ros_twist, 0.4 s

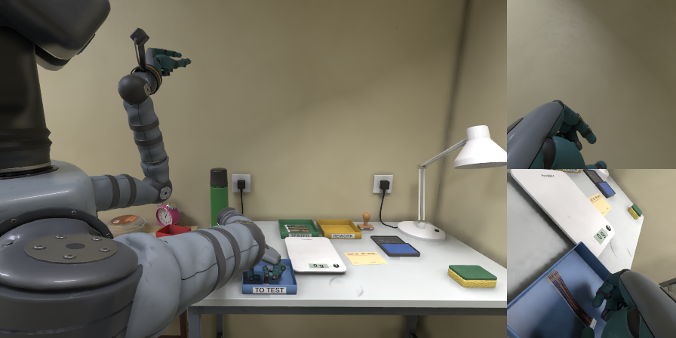R 530 46 11, -6 -7 -100, 80 -60 0, 16, tips 18 25 106, 17 69 108, 6 44 74, -10 40 66, -21 39 60. L 436 292 635, 97 7 21, 17 -86 -49, 14, tips 15 -26 124, 15 -67 126, 6 -44 74, -10 -40 66, -21 -39 60. Camera 54 -381 471, 69 70 -20, 71 -70 0

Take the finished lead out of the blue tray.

right_twist: {linear: {x: -0.002, y: 0.000, z: -0.028}, angular: {x: 0.00, y: 0.00, z: 0.00}}
right_gripper: {position: 0.016}
right_thumb: {thumb_x: 0.000, thumb_y: 0.000, thumb_z: 0.000}
right_index: {index_x: 0.000, index_y: 0.000, index_z: 0.000}
right_middle: {middle_x: 0.000, middle_y: 0.000, middle_z: 0.000}
right_ring: {ring_x: 0.000, ring_y: 0.000, ring_z: 0.000}
right_little: {little_x: 0.000, little_y: 0.000, little_z: 0.000}
left_twist: {linear: {x: -0.001, y: 0.000, z: 0.000}, angular: {x: 0.00, y: 0.00, z: 0.00}}
left_gripper: {position: 0.014}
left_thumb: {thumb_x: 0.000, thumb_y: 0.000, thumb_z: 0.000}
left_index: {index_x: 0.000, index_y: 0.000, index_z: 0.000}
left_middle: {middle_x: 0.000, middle_y: 0.000, middle_z: 0.000}
left_ring: {ring_x: 0.000, ring_y: 0.000, ring_z: 0.000}
left_little: {little_x: 0.000, little_y: 0.000, little_z: 0.000}
